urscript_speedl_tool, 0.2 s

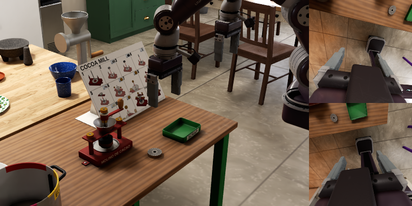R 255 520 1405, 0 100 0, 64 0 77, 94. L 31 529 1081, 0 100 0, 64 0 77, 94. Base. Camera 1786, 0 45 89, 100 0 0

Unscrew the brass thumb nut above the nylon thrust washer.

speedl(in_tool([0.009, -0.007, 0.003, 0.00, 0.00, 0.00]), a=5) # right
rq_move(0) # right
speedl(in_tool([0.009, -0.007, 0.005, 0.00, 0.00, 0.00]), a=5) # left
rq_move(0) # left
set_base([0.183, 0.172, 0.00])
